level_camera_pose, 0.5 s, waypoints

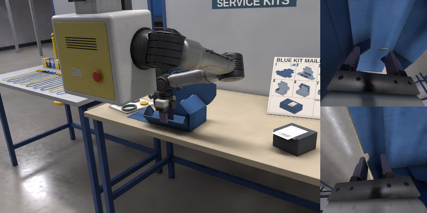R -7 552 1385, 0 100 0, 61 0 79, 35. L -25 531 1544, 0 100 1, -64 1 -77, 66. Base. Camera 1416, -2 33 94, 100 7 0
R498638596500600500561500579035 L494633636500600501436501423066 B500500500

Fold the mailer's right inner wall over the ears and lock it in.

R503637602500600500561500579014 L493635635499600498436498423066
